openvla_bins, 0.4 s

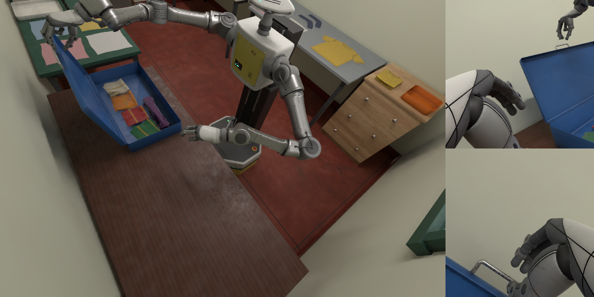R -650 -409 800, -52 67 53, -63 12 -77, 20, tips 16 33 133, 25 70 135, 7 70 135, -11 43 70. L -148 -62 912, -75 14 64, 66 17 73, 59, tips 12 -13 134, 26 -88 135, 7 -89 135, -11 -43 72. Base. Camera 1776, 14 -53 -84

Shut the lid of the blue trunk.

119 135 125 129 131 128 52 128 129 128 128 126 128 128 126 128 128 128 127 128 128 128 128 128 128 145 128 128 128 128 128 128 128 128 128 128 128 128 128 128 128
